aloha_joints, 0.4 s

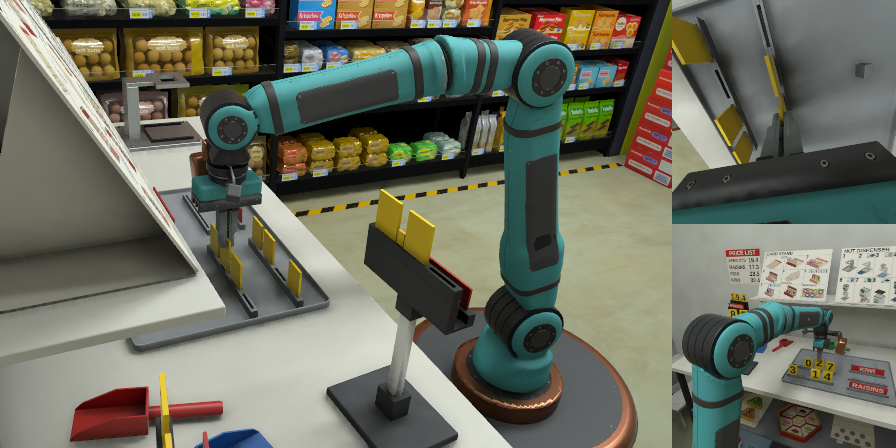R joints 33 9 96 0 75 79, 634 -371 80, 0 0 -100, 93 -37 0, 3. Camera 1313 384 678, -70 -53 -48, -64 76 10
[0.576, 0.156, 1.668, 0.004, 1.314, 1.371, 0.03]

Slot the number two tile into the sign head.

[0.561, 0.131, 1.522, 0.004, 1.487, 1.386, 0.00]
